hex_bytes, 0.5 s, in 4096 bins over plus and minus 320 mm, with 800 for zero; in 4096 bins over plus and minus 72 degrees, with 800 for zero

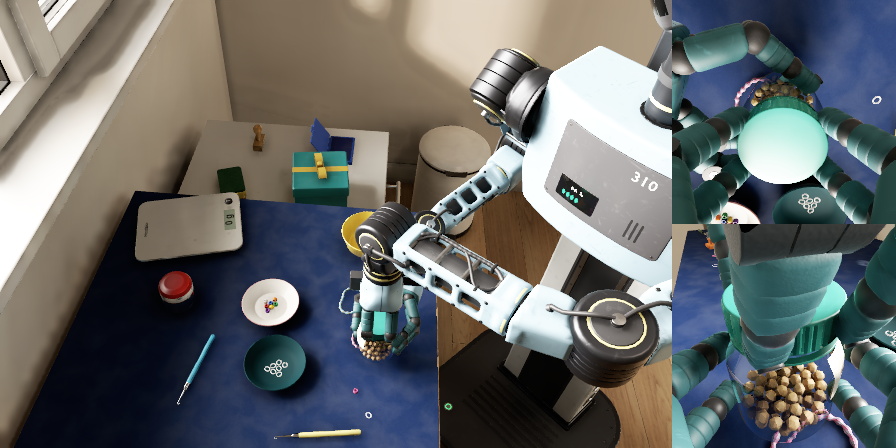R 80 883 541, -42 26 -87, -90 0 43, 60, tips 18 -37 131, 19 39 131, -19 38 131, -19 -38 131. L 77 830 538, 1 100 -1, -8 -1 -100, 41, tips 19 28 131, 19 -29 131, -19 -29 131, -19 27 131. Camera 945, 1 74 67, 100 -1 0

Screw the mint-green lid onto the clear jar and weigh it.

80080080080080080098B8008008008008008008008008008008008007F97F98067FE7FCDC4C4D8008008008007FF800800800800800800800
